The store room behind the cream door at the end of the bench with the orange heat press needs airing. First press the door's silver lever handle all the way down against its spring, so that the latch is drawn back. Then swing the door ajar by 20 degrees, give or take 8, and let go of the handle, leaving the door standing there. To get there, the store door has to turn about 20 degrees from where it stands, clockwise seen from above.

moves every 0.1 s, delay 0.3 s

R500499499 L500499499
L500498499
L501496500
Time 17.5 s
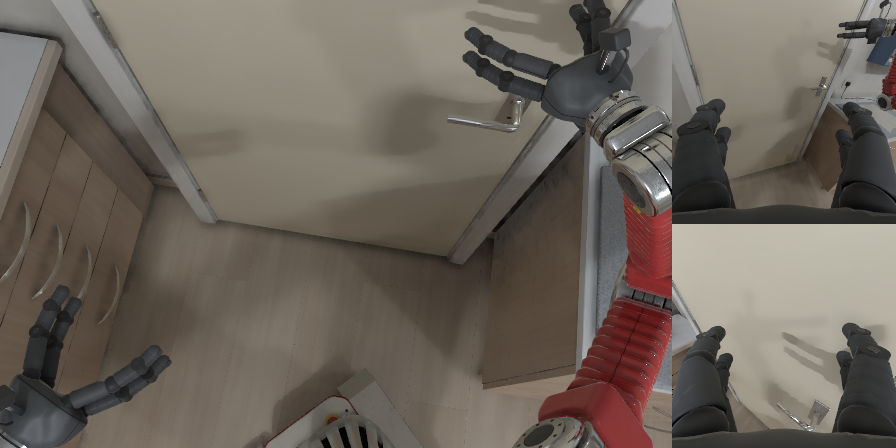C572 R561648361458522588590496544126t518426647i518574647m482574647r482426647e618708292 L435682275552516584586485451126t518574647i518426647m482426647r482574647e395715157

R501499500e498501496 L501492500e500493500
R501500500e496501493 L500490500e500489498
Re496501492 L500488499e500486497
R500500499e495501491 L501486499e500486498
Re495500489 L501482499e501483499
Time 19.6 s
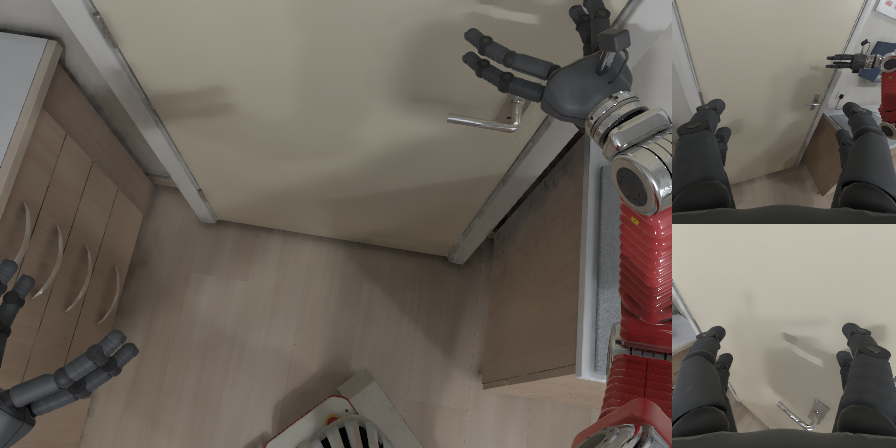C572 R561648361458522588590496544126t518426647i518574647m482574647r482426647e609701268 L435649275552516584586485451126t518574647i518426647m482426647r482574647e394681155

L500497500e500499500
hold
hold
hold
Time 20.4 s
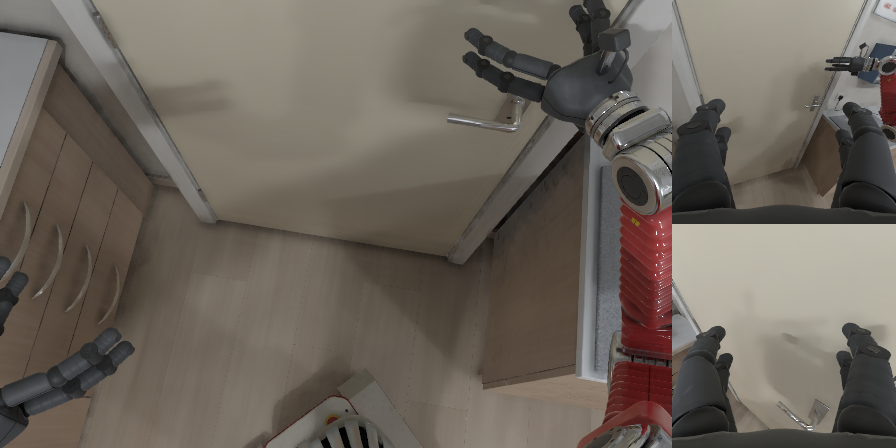C572 R561648361458522588590496544126t518426647i518574647m482574647r482426647e608700266 L435647275552516584586485451126t518574647i518426647m482426647r482574647e394678155

R506528496496489487500t500509500i500490500m500490500r500510500
R506534495496489487500t500506500i500490500m500490500r500510500
R507538495496489486500t500505500i500489500m500489500r500511500e514495484
R507538494496489486500t500505500i500489500m500489500r500511500e513494486
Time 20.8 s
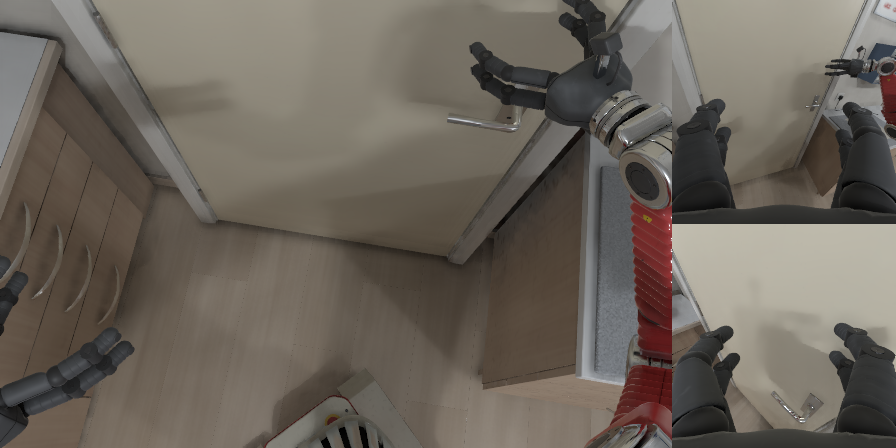C572 R561655361453531583584487552110t518437647i518563647m482563647r482437647e615697263 L435647275552516584586485450126t518574647i518426647m482426647r482574647e394678155

R508539494495489487500t500507500i500489500m500489500r500511500e513493488
R508539494495489487500t500508500i500489500m500489500r500511500e514491490
R507539494495488486500t500508500i500489500m500489500r500511500e513491493
R506538495496489486500t500508500i500496500m500496500r500504500
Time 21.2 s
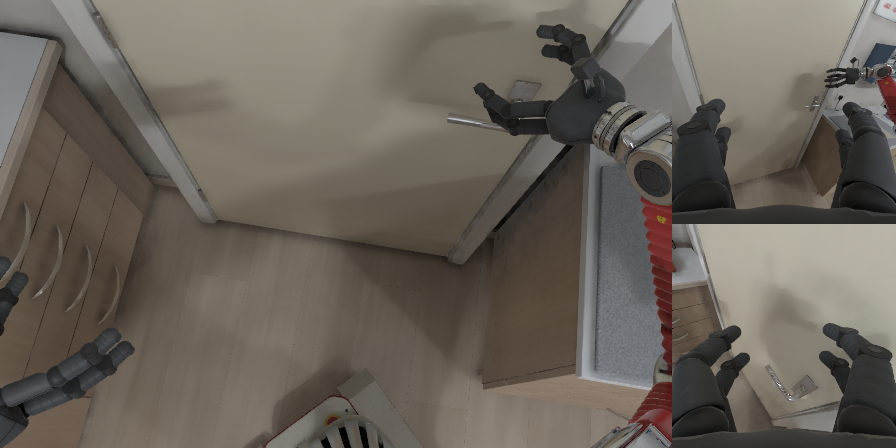C572 R564671359448545573571475566089t518445647i518550647m482550647r482450647e621694257 L435646275552516584586485450126t518574647i518426647m482426647r482574647e394678155

R504539498496489486500t500508500i500495500m500495500r500505500
R504539500495489486500t500508500
R502535503495489487500t500504500
R500530505496489487500t500505500
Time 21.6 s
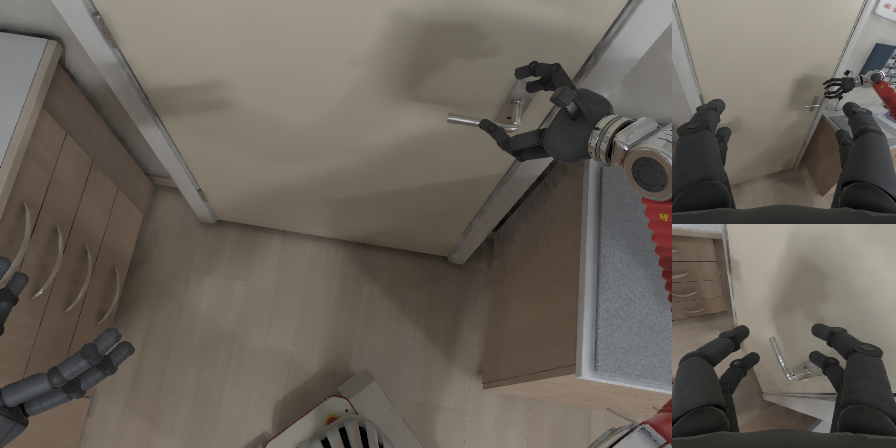C572 R567688356447559561553467578068t518455647i518538647m482538647r482462647e627691254 L435646275552516584586485451126t518574647i518426647m482426647r482574647e394678155

R497523508496489487500t500503499i500494499m500494499r500506499
R496516509496489487500t500509498i500486497m500486497r500514497
R497510508497491489500t500502500i500499500m500499500r500501500
R499505505498495493500t500499501i500505501m500505501r500495501
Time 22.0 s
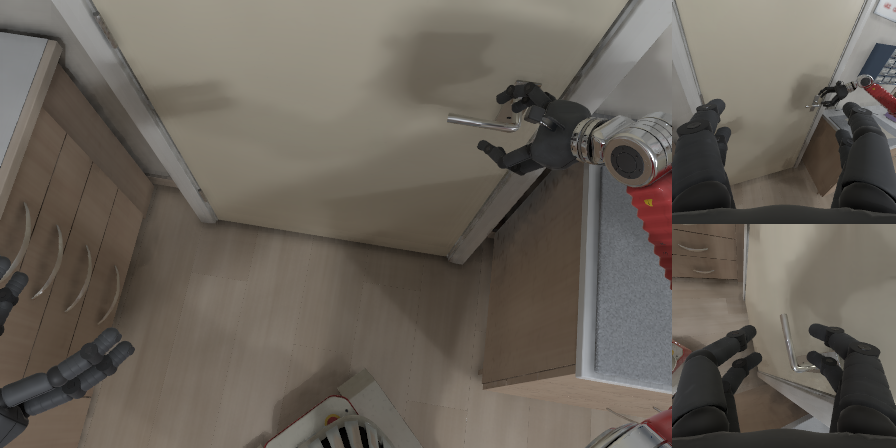C572 R568704357451573548532464587058t518462647i518536647m482536647r482464647e630685258 L435646275552516584586485451126t518574647i518426647m482426647r482574647e394678155

R500502502499498497500t500497501
R500499500i500504500m500504500r500496500
hold
R500498500500500500500
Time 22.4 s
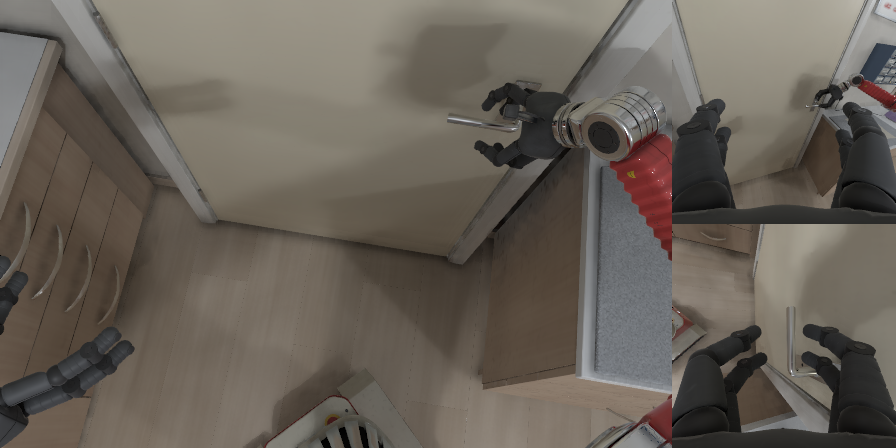C572 R567710360458582539515464592049t518467647i518531646m482531646r482469646e632678267 L435647275551516584586485451126t518574647i518426647m482426647r482574647e394678155

R500499500t500502500i500498500m500498500r500502500
R499502502t500505500i500495500m500495500r500505500
R498505504t500505500e495504503
R496509509t500505500i500495500m500495500r500505500
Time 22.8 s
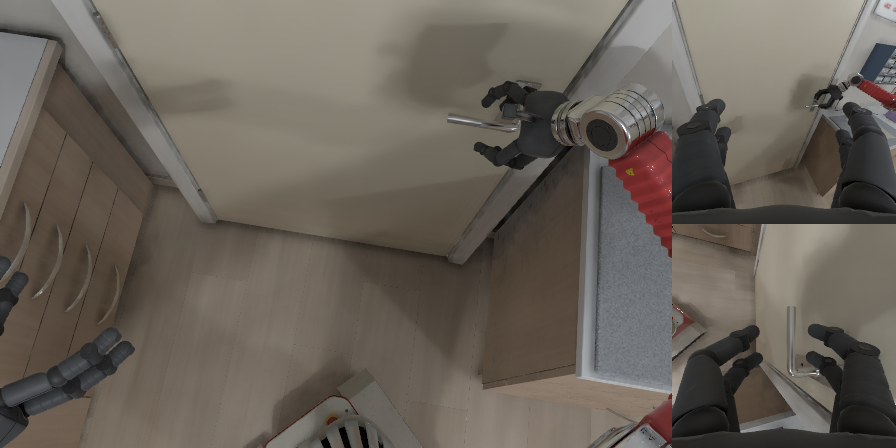C572 R566710360458582539514464592054t518465647i518535647m482535647r482465647e632678268 L435646275552516584586485451126t518574647i518426647m482426647r482574647e394678155

R494513512t500506500i500495500m500495500r500505500
R494514513t500506500i500495500m500495500r500505500
R494514511t500506500i500495500m500495500r500505500
R494513508t500506500i500495500m500495500r500505500
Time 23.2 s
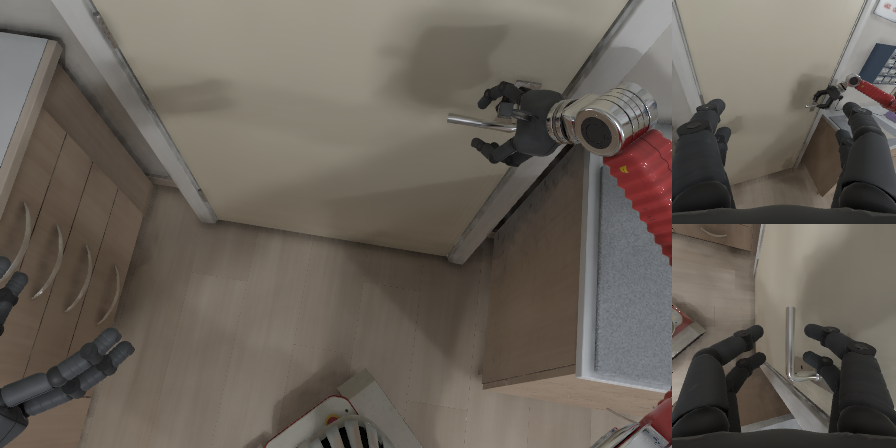C572 R565713362458582539514464592044t518470647i518530647m482530647r482470647e630679270 L435646275552516584586485451126t518574647i518426647m482426647r482574647e394678155

R495510506t500506500i500495500m500495500r500505500
R497506503t500506500i500495500m500495500r500505500
R498503502t500506500i500495500m500495500r500505500
Rt500506500i500495500m500495500r500505500
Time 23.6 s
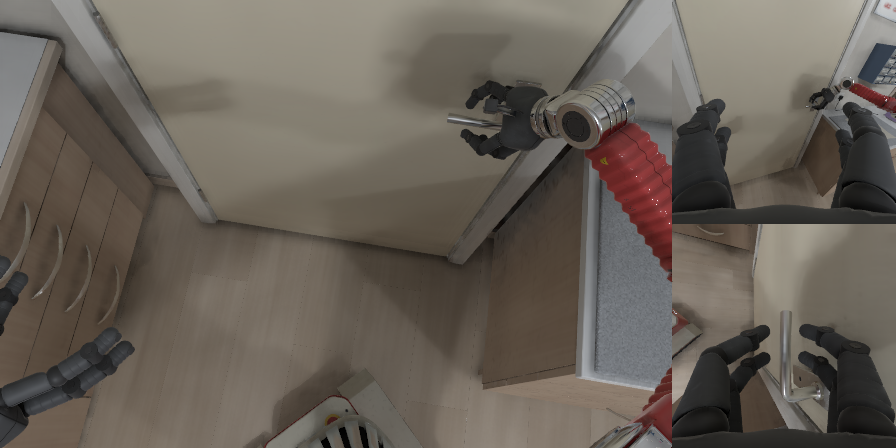C572 R563719367458582538514464592030t518478647i518524647m482524647r482475647e627680273 L435646275552516584586485451126t518574647i518426647m482426647r482574647e394678155

Rt500506500i500495500m500495500r500505500
Rt500506500i500495500m500495500r500505500
Rt500506500i500495500m500495500r500505500
Rt500506500i500495500m500495500r500505500
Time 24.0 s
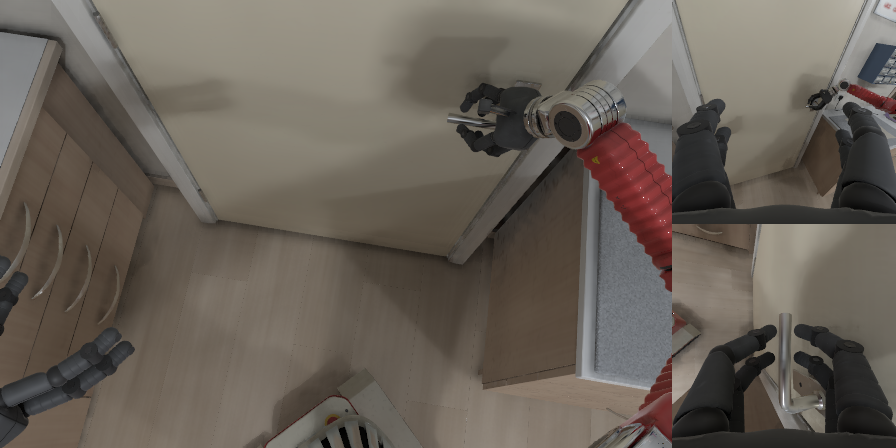C572 R561721368458582539514464592017t518486647i518519647m482519647r482481647e626681274 L435646275552516584586485451126t518574647i518426647m482426647r482574647e394678155

R500499499500500499500i500495500m500495500r500505500
R500501499499500497500i500495500m500500499r500501500
R499503500499500493500i500495500
R499507500498500488500i500499499m500497499r500502499
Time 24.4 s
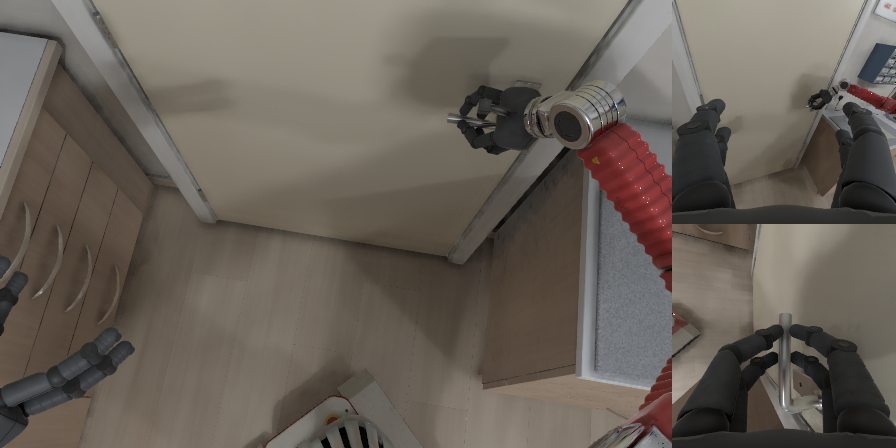C572 R561721368458582539514464592004t518493647i518513647m482514647r482486647e626681274 L435646275552516584586485451126t518574647i518426647m482426647r482574647e394678155

R498510500497500483500t500509495i500488494m500486495r500514494e492493519
R499511500496500481500t500519490i500473485m500472487r500528486e488495521
R500512499496500480500t500526482i500462474m500462476r500538475e485496522
R502511499497500480500t500527482i500461474m500463476e483498520
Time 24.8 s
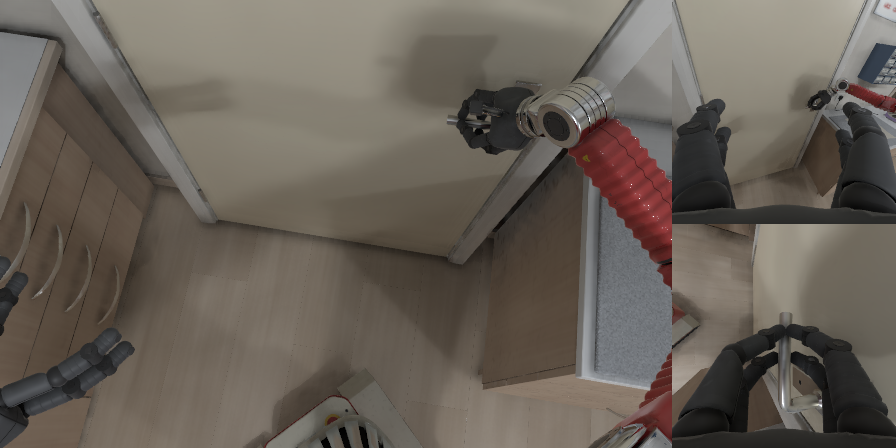C572 R561723368467587537511464593000t518495647i518511647m482514646r482487647e625678278 L435646275552516584586485451126t518574647i518426647m482426647r482574647e394678155

R503510499497501479500
R503510499497501479500
R504509499497500480500t499526483
R505509499496500480500 L501499499
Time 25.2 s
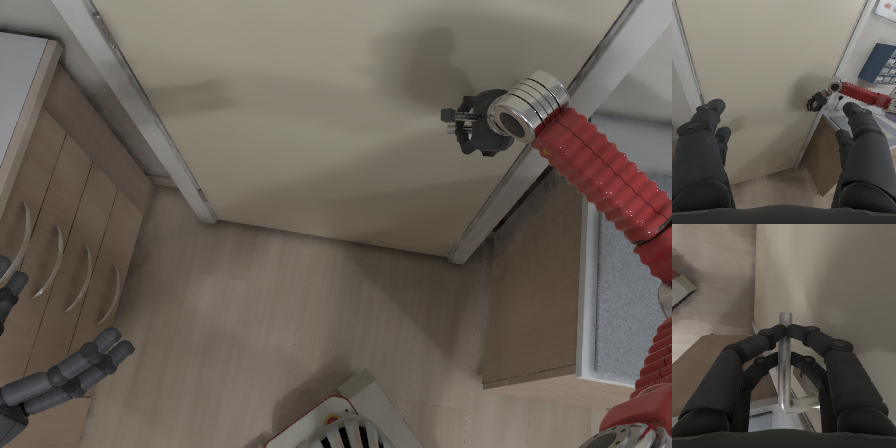C572 R562729368492594533501467594000t519496646i518511647m482509646r482491646e620677286 L435646275551516584586485451126t518574647i518426647m482426647r482574647e394678155

R505508498497501480500e479499518
R502504494498502486500e489495513
R502504488499503492500e496495507
R499504477499505496500e503493503
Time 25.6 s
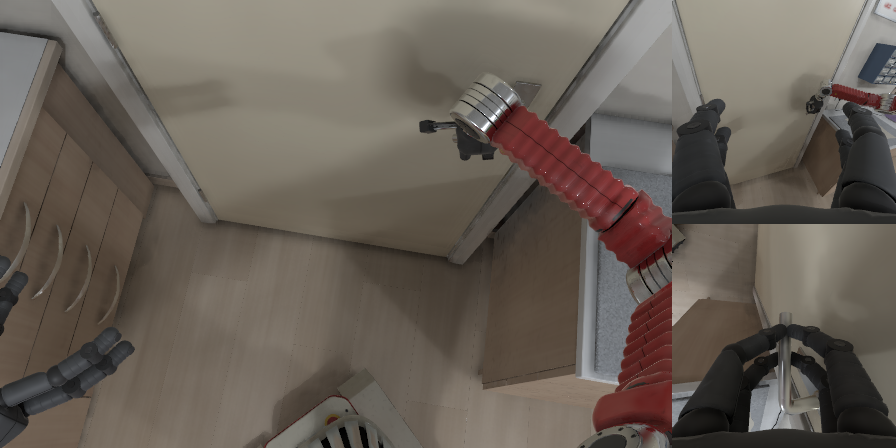C572 R564734368520594529491473596000t519497646i518511647m482509646r482491646e611678293 L435647275551516584586485451126t518574647i518426647m482426647r482574647e394678155

R495504466499507497500e506492502
R489503455498509498500e505497499
R485502449499510499500e503499499
R481502447499511499500e499499501
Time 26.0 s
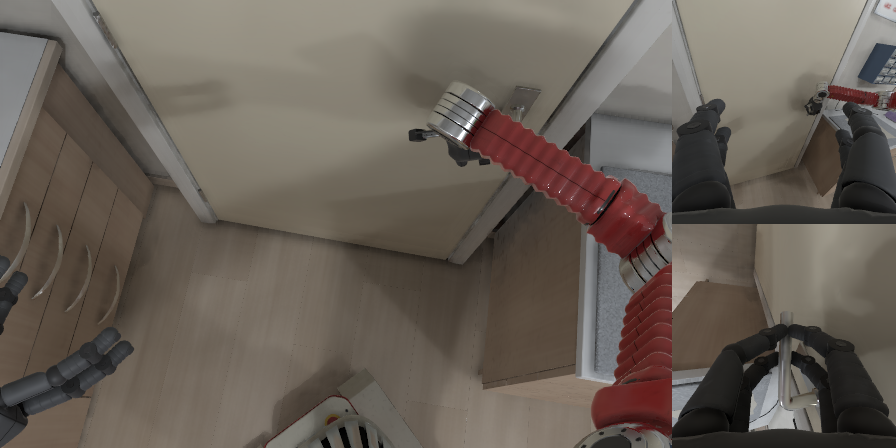C572 R564735364530591528491474596000t520498645i518512647m482510647r482491647e610675296 L435647275552516584586485451126t518574647i518426647m482426647r482574647e394678155

R479501448499511500500e495501503
R477500450500511502500e493501504
R475497453501510504500e494501504
R475493460503509509500e499498502
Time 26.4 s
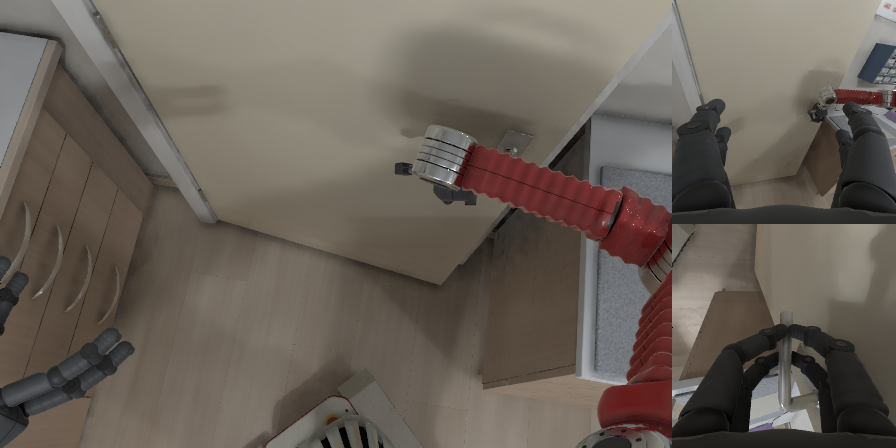C572 R557735345531592524504473596000t520497645i518512647m482510647r482492647e613672296 L435647275552516584586485450126t518574647i518426647m482426647r482574647e394678155

R477489468506508514500e506496498
R481488477508506516500
R485487483508504516500
R490486490509503516500
